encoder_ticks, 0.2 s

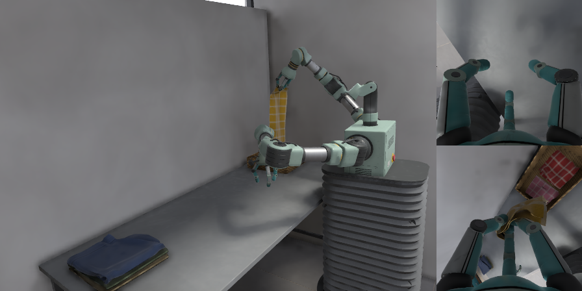R joints 133 24 -80 50 -141 130 -20, 608 -247 1340, 59 0 -81, -81 1 -59, 0, tips 0 -11 148, 4 4 148, -6 4 148. L joints 105 59 -93 116 -118 116 28, 427 302 936, 0 0 -100, 98 18 0, 76, tips 0 46 147, 40 -23 147, -41 -23 147. Torso joints 269. Base. Camera -300 1603 1492, 60 -77 -24, -80 -59 -8
3557,2321,1136,2615,448,3523,1816,0,0,-11,148,4,4,148,-6,4,148,3238,2724,986,3365,701,3372,2365,76,0,46,147,40,-23,147,-41,-23,147,269,0,0,2048

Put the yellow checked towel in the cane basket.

3557,2321,1136,2616,448,3523,1816,55,0,26,120,-36,-20,102,34,-20,103,3238,2724,986,3366,701,3373,2365,76,0,46,147,40,-23,147,-40,-23,147,269,3,-8,2048
